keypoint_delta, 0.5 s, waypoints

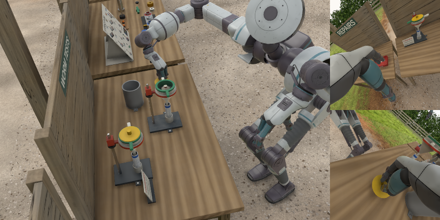R -137 1153 1592, 0 100 0, 56 0 -83, 8, tips 21 43 153, 33 70 155, 9 72 154. L 291 852 789, 0 100 0, 88 0 48, 119, tips 21 14 152, 30 -130 154, 6 -130 154. Base. Camera 1219, -7 66 75, 99 10 0

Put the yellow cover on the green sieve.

R503423491505500494496500507t502510497i499496499m499496498 L500500500 B500500500
